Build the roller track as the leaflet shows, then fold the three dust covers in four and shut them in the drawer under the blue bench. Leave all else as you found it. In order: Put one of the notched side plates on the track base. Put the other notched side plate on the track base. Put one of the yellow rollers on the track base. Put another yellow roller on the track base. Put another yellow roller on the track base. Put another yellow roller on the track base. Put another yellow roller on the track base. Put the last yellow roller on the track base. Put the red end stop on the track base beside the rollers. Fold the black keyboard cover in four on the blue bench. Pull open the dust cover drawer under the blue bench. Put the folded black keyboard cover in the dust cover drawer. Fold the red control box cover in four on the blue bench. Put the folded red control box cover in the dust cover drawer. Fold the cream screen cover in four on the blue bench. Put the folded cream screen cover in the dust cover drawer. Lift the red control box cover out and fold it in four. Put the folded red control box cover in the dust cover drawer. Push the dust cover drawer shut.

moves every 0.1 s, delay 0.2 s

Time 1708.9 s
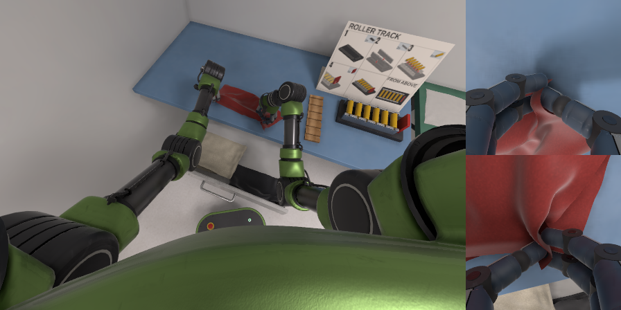C566 R541674376501600504581501442000t500495641i512507644m488505644e556650283 L479675411503600506463495593000t500501640i512495644m488493645e464623307 E491566

R503498497t500488504i500509502m500511503 Lt500515505i500489503m500491502
R502498497t500490502i500509501m500509501 L499498499t500511502i500490501m500491501
R502498497t500496500i500504500m500504500 Lt500504500i500496500m500496500
R502498497t500495500i500506500m500505500 Lt500505500i500495500m500495500
R502498497t500497500i500503500m500503500 L499498498t500503500i500497500
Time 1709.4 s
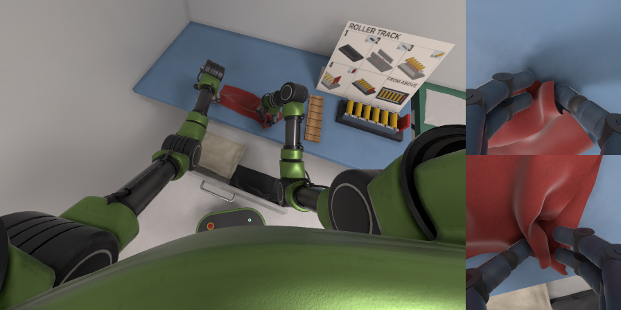C566 R543673375501600504581501442021t500480646i512518647m488519647e556650282 L479675411502600506463495593021t500520646i512482647m488482647e463623307 E491566

R502498497t500495500i500505500m500505500 Lt500505500i500495500m500495500
R502499497
L500498499
hold
R500499499
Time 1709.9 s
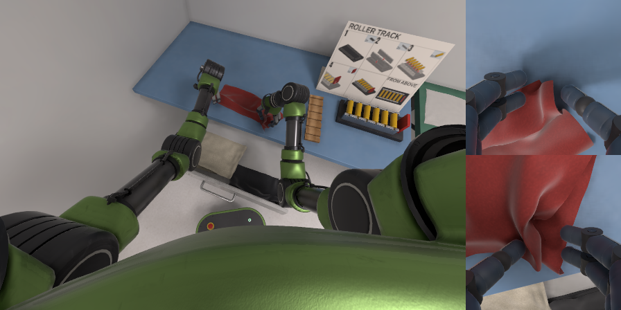C566 R544673374501600504581501442035t500473646i512525647m488525647e556651282 L479674411502600506463495593034t500526646i512475647m488475647e463623307 E491566

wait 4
L499499499
hold
hold
R500494499i500501500 L498494498i500499500m500499500
R500490499t500499500m500501500 L498490498t500501500i500498500m500498500
R500486498i500501500 L498486498
R501485498t500498500i500502500m500502500 L498484497t500502500m500498500
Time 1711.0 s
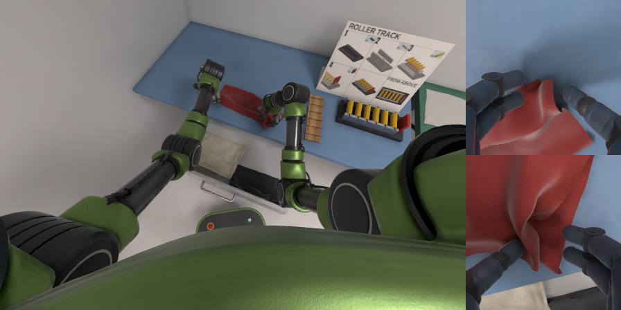C566 R544672374501600503581501442037t500473646i512526647m488526647e556651282 L479674411502600506463495593036t500527646i512474647m488474647e463623307 E491566

R502483499 L498482496
R504482500 L498481494501499499500i500499500
R506480502500499500500m500501500 L499479491501497498500t500501500m500499500
R508478504500498500500t500499500i500501500m500501500 L500477489502496497500t500501500i500498500m500499500
R510475506500497500500m500501500 L500475486502495497500
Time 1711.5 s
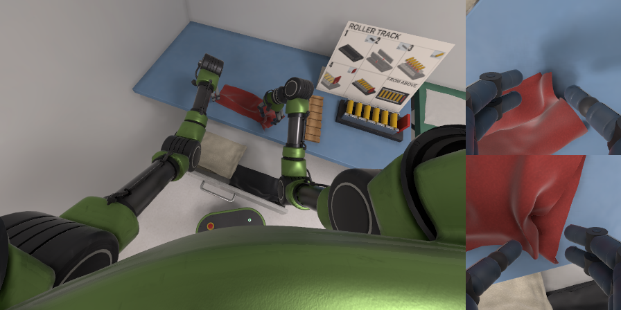C566 R545667374501600504581501442041t500471646i512528647m488528647e557650284 L478667410503600507463495593040t500529646i512472647m488472647e463624307 E491566

R511474506500497499500t500499500i500502500m500502500 L501473485502495496500t500501500m500499500
R512474507500497499500i500501500 L501473485502494496500t500501500m500499500
R512475507500497499500m500501500 L501474485502495497500
R509481505 L501480489502496498500
hold
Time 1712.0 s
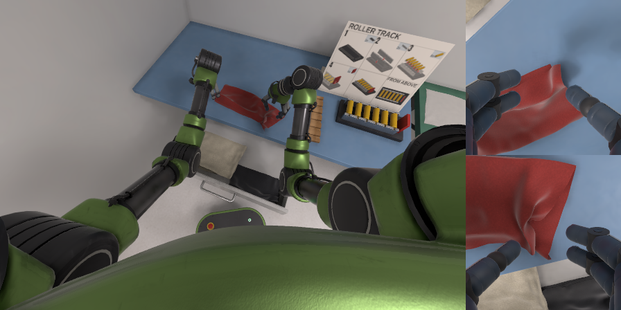C566 R549657376502600504583501445043t500470646i512530647m488530647e558648290 L479658406507599510456494590043t500531646i512470647m488471647e463627303 E491566

hold
L499498498
hold
hold
R495501508499499500500t500499500i500501500 L503500498499498499500i500499500m500499500
R491503518499498500500m500501500 L506501496497495499500
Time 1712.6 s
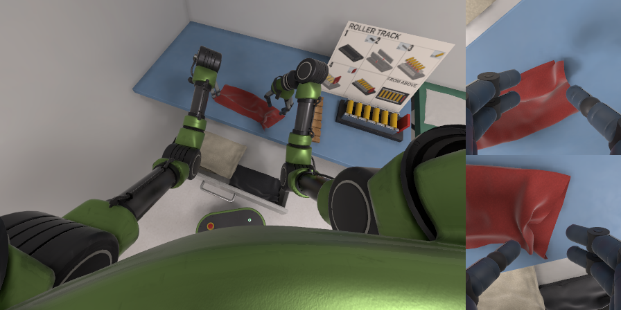C566 R551654378502600504584500446043t500470646i512530647m488530647e559646294 L479654403508599512454493588043t500531646i512470647m488470647e463628302 E491566

R487504526499497501500 L509502495496493499500
R485505530499496501500t500499500i500501500 L510503495495492499500t500501500
R485505530500496501500 L511503495496492498500
R485505530500496500500t500498500i500501500m500501500 L511502495496492498500
R485504530500496500500 L511502494496492498500
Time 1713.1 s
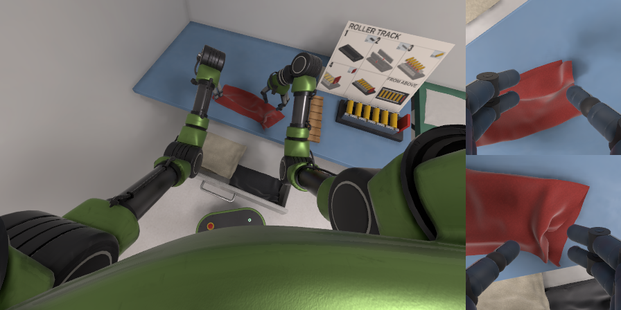C566 R547656386501600502586500449045t500468646i512531647m488531647e558643300 L482655402508599508447498585044t500531646i512470647m488470647e464627303 E491566

R484504530500496500500i500501500m500501500 L511502494495492498500t500501500i500499500m500499500
R484504530500496500500 L511502494495492498500
R484505530500497500500i500501500m500501500 L510502495495492498500
R485504530500497500500i500501500 L510502495496492499500
R485505530500497500500t500499500i500501500m500501500 L510502494496492499500t500501500i500499500m500499500
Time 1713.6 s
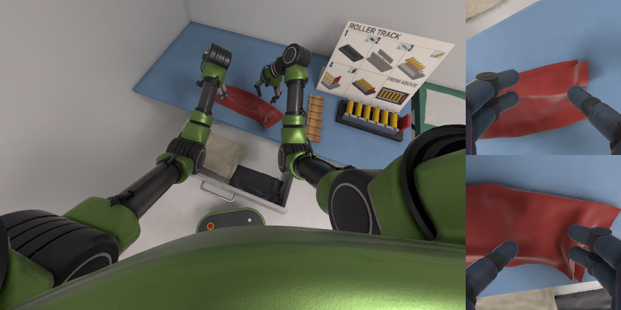C566 R542658398501600501589500454048t500467646i512532647m488531647e556638309 L486656400510599503438504579046t500532646i512469647m488469647e467624305 E491566

R486505528500496500500i500501500m500501500 L510502494496492499500
R486507525500496500500i500501500m500501500 L510502494496492498500
R487508521 L510503495497492498500
R489510516500499500500t500499500i500501500m500501500 L509504495498492499500t500501500i500499500m500499500
R490512512 L509504496499492500500
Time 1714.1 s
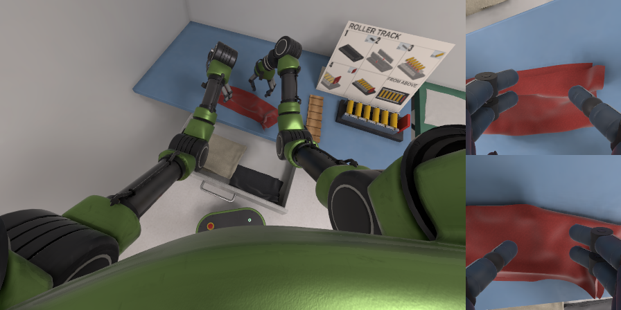C566 R536660409501600500591499458049t500466646i512533647m488533647e554631318 L490658399512599499430509571048t500533646i512468647m488468647e469622306 E491566

R492513509500500499500i500501500m500501500 L508504496499491500500m500499500
R492514507 L508504497500491500500
R492513507 L507504497500491500500
R494509505 L505503497
R496505502
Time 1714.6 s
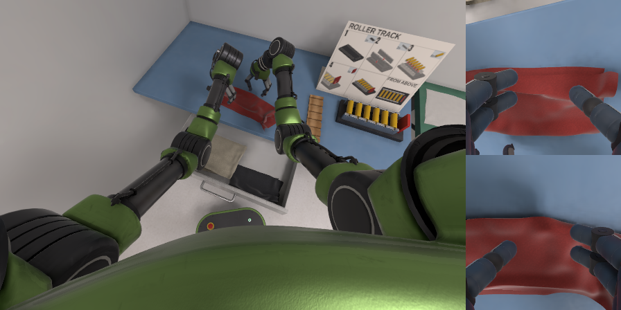C566 R533666414501600499591498458051t500466646i512533647m488533647e553627322 L494659398513599499423511563049t500534646i512468647m488468647e471620307 E491566

hold
hold
hold
hold
R498504497500503500500t500499500i500501500m500501500
R497508495500506500500
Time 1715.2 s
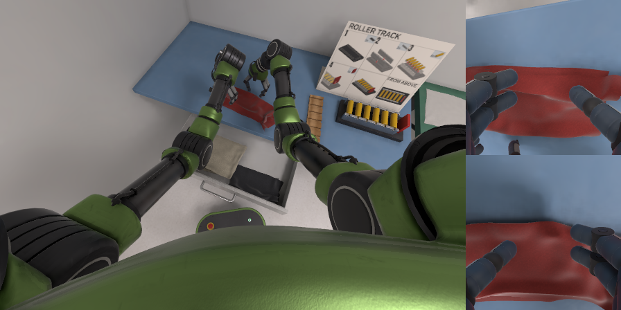C566 R532668415502600500591498458051t500466646i512534647m488533647e552626322 L495660397513599499420511559049t500534646i512468647m488467647e472620307 E491566

R496512493500509500500t500499500
R497513493500510500500m500501500
R497512494500509500500
R498511495500507500500
R498508497
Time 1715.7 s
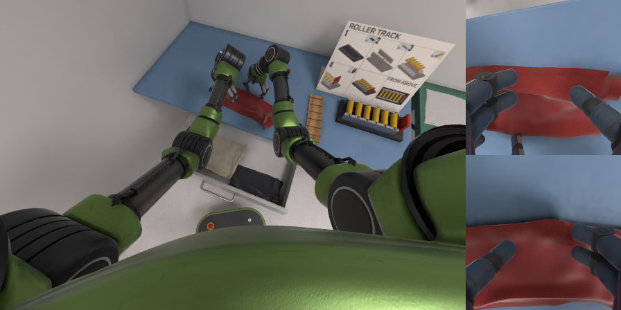C566 R531672413501600499587498450053t500465646i512534647m488534647e551629320 L495660397513599499420511559049t500534646i512468647m488467647e472620307 E491566

R499507497
R499506498
R499506498
R499505499
R499505499
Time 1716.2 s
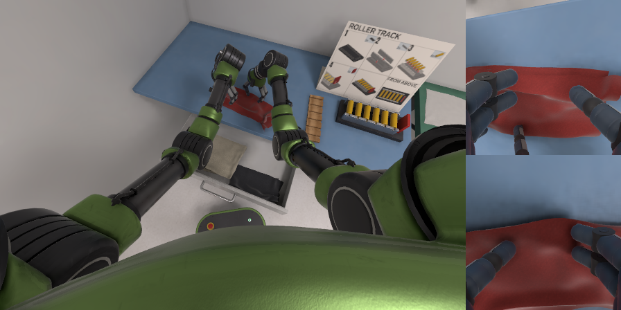C566 R530675413501600499584498446053t500465646i512534647m488535647e551631318 L495660397513599499420511559049t500534646i512468647m488467647e472620307 E491566

hold
hold
Rt500499500
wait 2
Rt500501500i500499500m500499500
Rt500503500i500498500m500498500
Rt500506499i500495499m500495499
Rt500509498i500493499m500493499
Rt500506499
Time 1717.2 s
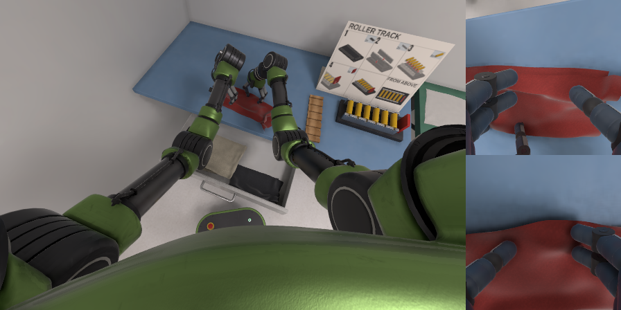C566 R530676413501600499584499446051t500466645i512534647m488534647e551631318 L495660397513599499420511559049t500534646i512468647m488467647e472620307 E491566

Rt500509498i500492499m500492499
Rt500505500i500495500m500494500
R499500499500500499500t500507499i500494499m500493499
Rt500504500i500496500m500495500
R499500499t500502500
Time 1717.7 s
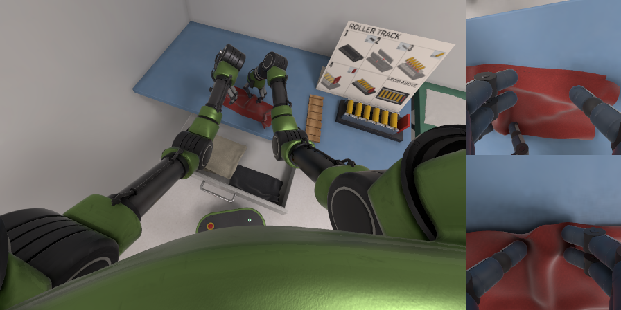C566 R530677413501600499584498446031t500477643i512525645m488526645e551631318 L495660397513599499420511559049t500534646i512468647m488467647e472620307 E491566

Rt500500501
hold
Rt500499501
Rt500503500i500497500m500497500
Rt500505499i500496500m500496500
Rt500504499
Rt500502500
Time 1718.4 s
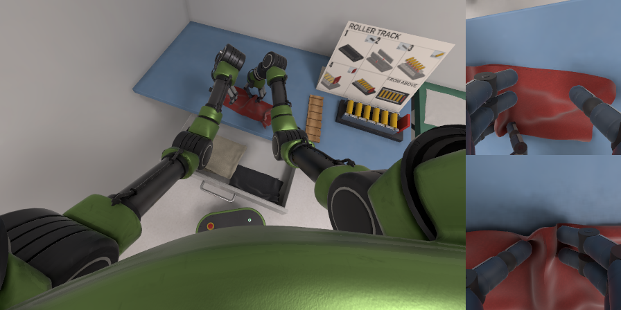C566 R530677413502600499584498446023t500481644i512520645m488521645e551631318 L495660397513599499420511559049t500534646i512468647m488467647e472620307 E491566

Rt500500501
Rt500498501i500500501m500500501
R499501499
Rt500498501
Ri500501500
hold
Rt500504499i500496499m500496499
Rt500511496i500490497m500490497
Rt500518491i500485494m500484494
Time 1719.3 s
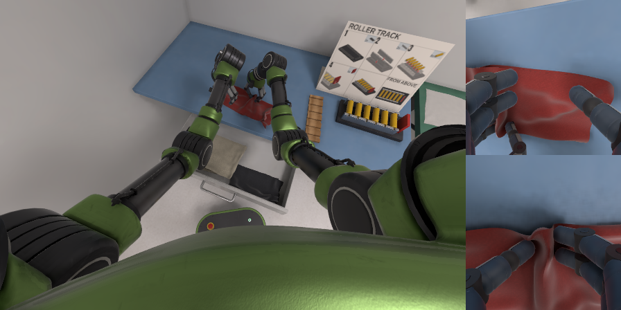C566 R530677413502600499584498446017t500483644i512517646m488518646e551631318 L495660397513599499420511559049t500534646i512468647m488467647e472620308 E491566

Rt500515493
Rt500515493i500486495m500486495
Ri500487495m500487495
R500498499t500518490i500484493m500485493
Rt500520489i500482492m500483493
hold
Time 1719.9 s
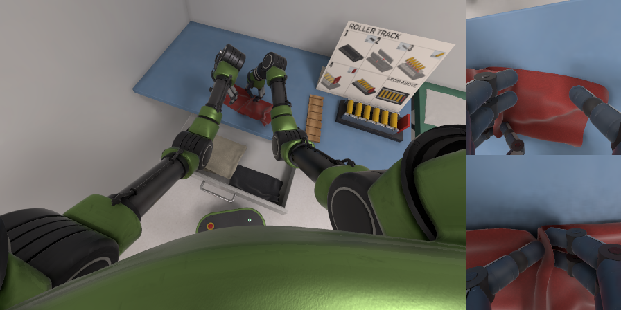C566 R530677413502600499584498446000t500493641i512510644m488509644e551631318 L495660397513599499420511559049t500534646i512468647m488467647e472620307 E491566

R499498499
Ri500482491m500482491
Rt500521488
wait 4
R500497498502500504500 L502500498500499500500
R501495498505500508500 L505500497
R502493498507499512500 L508500496
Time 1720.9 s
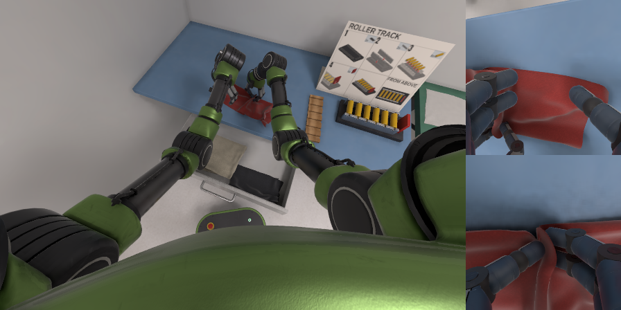C566 R530677413502600499584498446000t500493641i512509644m488509644e551631318 L495660397513599499420511559049t500534646i512468647m488467647e472620307 E491566

R502492498509499514500 L509500496501499501500
R502493498509499514500i500481491 L510500496
R501493499509499515500 L510501496501499501500
R501493499509499514500 L511501495501499501500
R501493499509499515500 L513502495501499501500
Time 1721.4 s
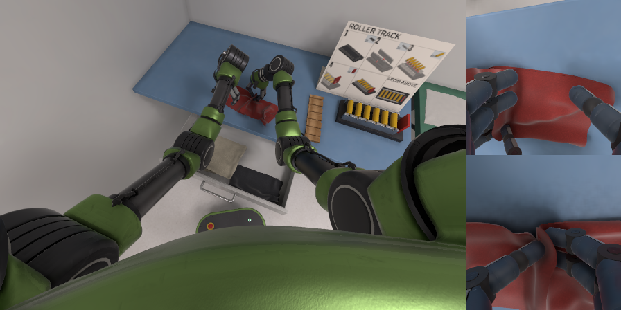C566 R530675413488599507584514448000t500493641i512509644m488509644e554634313 L498661396512599500419510558049t500534646i512468647m488467647e474619307 E491566

R501494498509499514500 L515503494501499502500
R501494498509499514500 L517503494501498503500t500501500i500499500m500499500
R501494498508499513500m500482492 L518504494
R500495498507499511500 L518504494500498503500
R500496499 L519504494501498503500
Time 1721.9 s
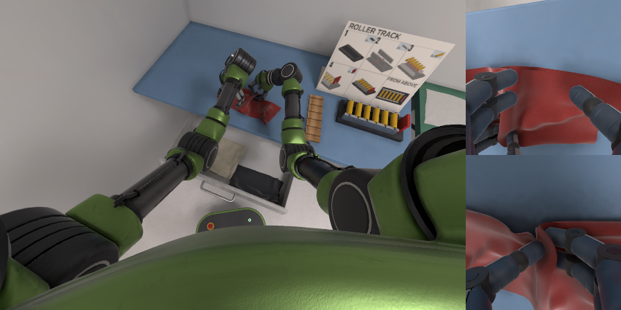C566 R531673413469593518580536452000t500493641i512509644m488509644e558638308 L503662395510600501418507557049t500534646i512468647m488467647e477619306 E491566

R499498499503500504500 L519505494
R499498499 L519505493501498503500
L519505493
L519504493501499503500
L518504494501499503500
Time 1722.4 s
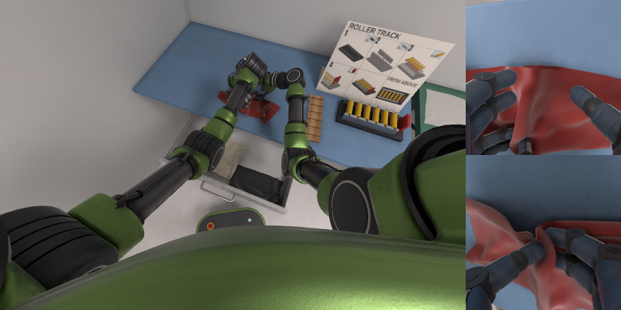C566 R530671413460589524576546455000t500493642i512509644m488508644e559640305 L511664393506600502417504555050t500534646i512467647m488467647e482616306 E491566

hold
L506501497
L502500498
hold
hold
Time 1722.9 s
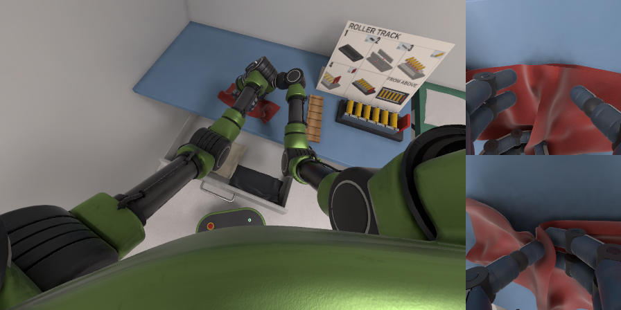C566 R530671413460588524576547455000t500493642i512509644m488508644e559640305 L517666392502600503416500554050t500534646i512467647m488467647e486614306 E491566

hold
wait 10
L501504499499498500500t500502500i500498500m500498500
L503509500499497500500t500503500i500497500m500497500
L505514501499496500500
L505516501499496499500t500502500i500497500m500498500
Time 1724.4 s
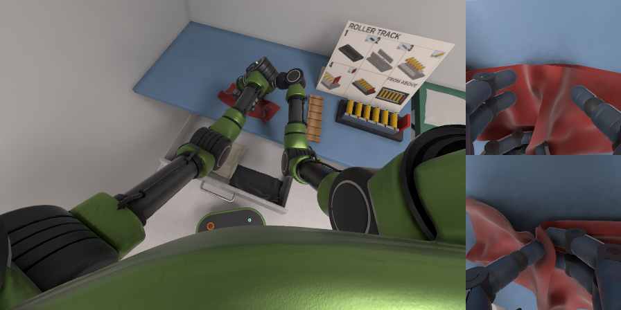C566 R530671413460588524576547455000t500493642i512509644m488508644e560640305 L517666392502600502415501553052t500535646i512466647m488466647e486613306 E491566

L504515500499496499500
L503514500499496499500m500499500
L502511499
L501509499
L500507498
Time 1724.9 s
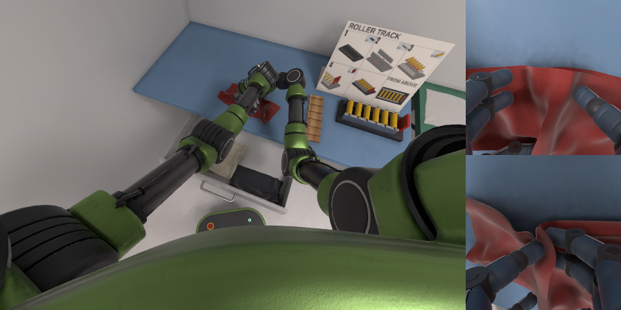C566 R530671413460588524576547455000t500493642i512509644m488508644e559640305 L519673392503600501413502549057t500537646i512463647m488464647e488607309 E491566

L499506498
L499506498
L499506498
hold
L498502498
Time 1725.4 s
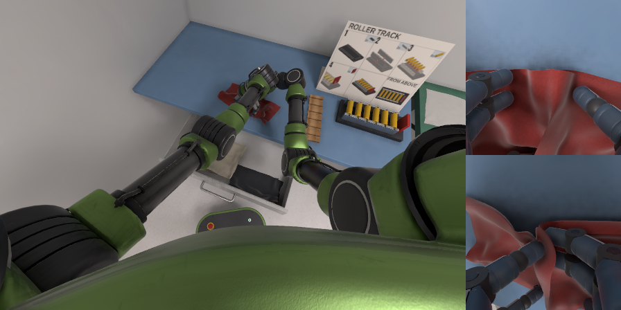C566 R530671413460588524576547455000t500493642i512509644m488508644e559640305 L520676392503600501412502548057t500538646i512463647m488464647e489605310 E491566

Lt500501500
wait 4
Lt500497500i500502500m500502500
Lt500493499i500506499m500506499
Lt500488498i500509498m500509498
Li500508499m500508499
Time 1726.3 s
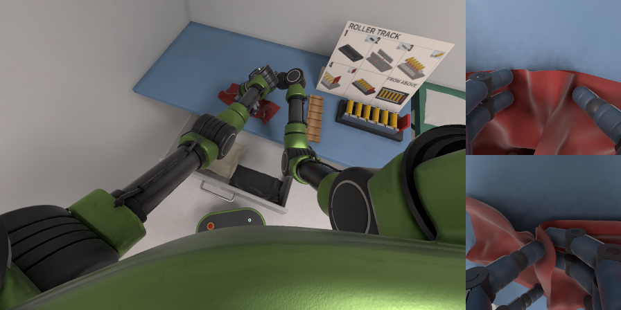C566 R530671413460588524576547455000t500493642i512509644m488508644e559640306 L520676393502600501412501548055t500536645i512464647m488464647e490604311 E491566

Lt500489499i500509499m500509499
Lt500495500i500505500m500505500
Li500504500
Lt500500501m500502500
Lm500501500
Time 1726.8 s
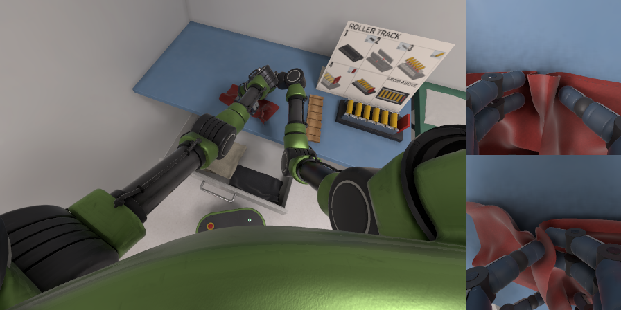C566 R530671413460588524576547455000t500493642i512509644m488508644e559640305 L520677393503600501412502548030t500523643i512476645m488476645e490604310 E491566

L499501498499500499500t500503502i500498501m500499501
Lm500498501
Lt500504501m500498501
Lt500500501i500501500m500501500
Lt500495499i500505499m500505499
Lt500490497i500509498m500509498
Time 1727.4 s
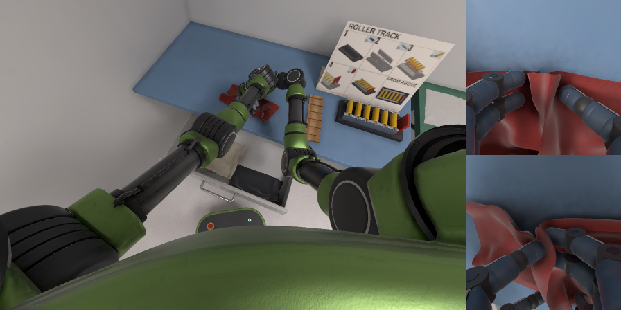C566 R530671413460588524576547455000t500493642i512509644m488508644e560640306 L520676393503600500412503548032t500524644i512475646m488475646e490603311 E491566

Lt500490497i500509498m500509498
Lt500495499i500505499m500505499
Lt500500501i500501500m500501500
Lt500502502i500499501m500499501
Lt500503502m500498501
Li500499501m500498501
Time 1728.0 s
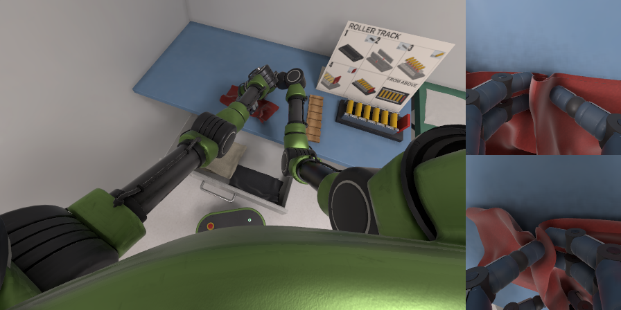C566 R530671413460588524576547455000t500493642i512509644m488508644e559640305 L520677393503600500412503548014t500515642i512483645m488483644e490603311 E491566

Lt500504502i500499501m500498501
hold
Lt500504502i500499501
Lm500499501
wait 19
Lt500502501m500501500
Lt500497499i500504499m500504499
Lt500491497i500509497m500509497
Lt500487495i500512496m500512496
Li500509497m500509497
Lt500486493i500513495m500512496
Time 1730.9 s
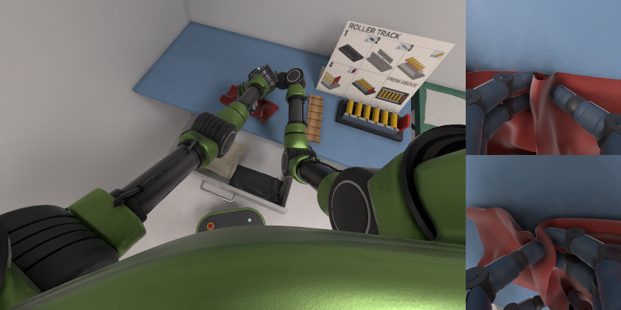C566 R530671413460588524576547455000t500493642i512509644m488508644e559640306 L520677393503600500412503548011t500513643i512485645m488485645e490603311 E491566

Lt500485492i500515494m500512495
Lt500482490i500516493m500515494
Lt500481489i500516493m500516493
L498498498
hold
Lt500481489
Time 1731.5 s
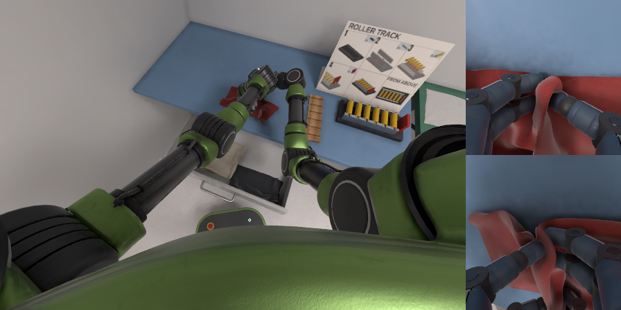C566 R530671413460588524576547455000t500493642i512509644m488508644e559640305 L520677393504600500412503548000t500507641i512492643m488491643e490603311 E491566

Li500516493m500516493
hold
L499498497
hold
hold
hold
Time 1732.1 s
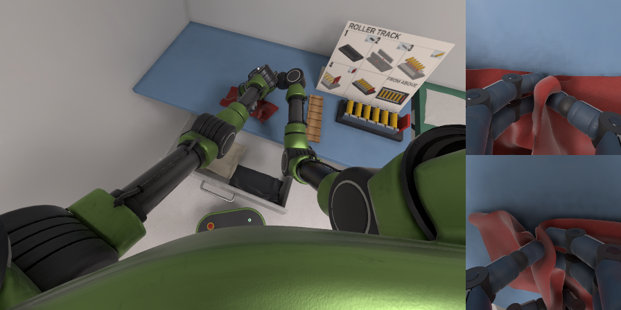C566 R530671413460588524576547455000t500493642i512509644m488508644e559640305 L520677393504600500412503548000t500506641i512492644m488492643e489603311 E491566

Lt500480489
hold
hold
Li500517492m500517492
hold
hold
L498499498
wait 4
R499497499 L498494497
R499495499499500499500 L498488497501500500500
R499493499 L498484497502500501500
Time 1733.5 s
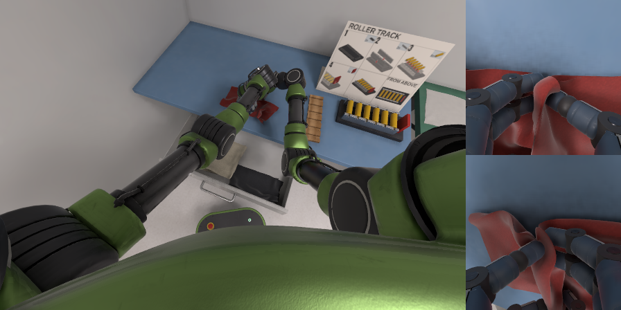C566 R530671413460588524576547455000t500493642i512509644m488508644e559640305 L520677392504600500412503548000t500506641i512492644m488491644e489604310 E491566

R499491499499500498500 L498482497
R499490499499500498500 L498481497502500501500
R498489499499500498500 L498480497
R497486498499500498500 L497478497
R497483498499500498500 L496475496501500500500
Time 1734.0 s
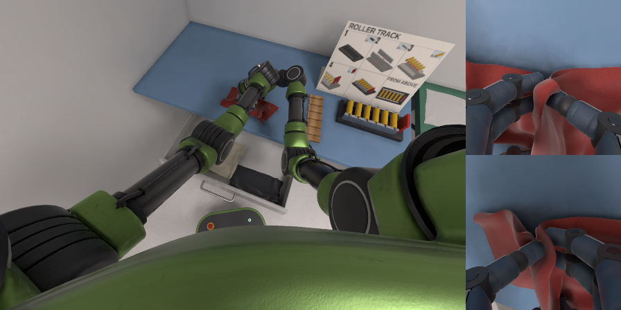C566 R530669413462589523577545454000t500493642i512509644m488508644e559640306 L519671392502600502412501548000t500506641i512492644m488491644e488608308 E491566

R496477498499501498500 L495473496501501500500
R496473498499501498500 L494472496
R495471497499501498500 L494470497501501500500
R495470497499501498500 L493470497501501499500
R495469497499502498500 L493470496502501499500
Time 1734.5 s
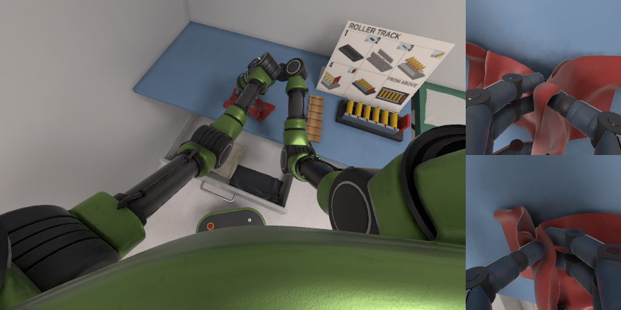C566 R529661412464591522578542453000t500493642i512509644m488508644e559639307 L518661391503600503413501548000t500506641i512492644m488491644e487611306 E491566

R495469497498502497500 L493470496
R494470497 L493470496501502500500
R494470497499501497500 L493469496501502499500
R494470497499501498500 L492470496
R493470496500502498500 L492470495501501499500
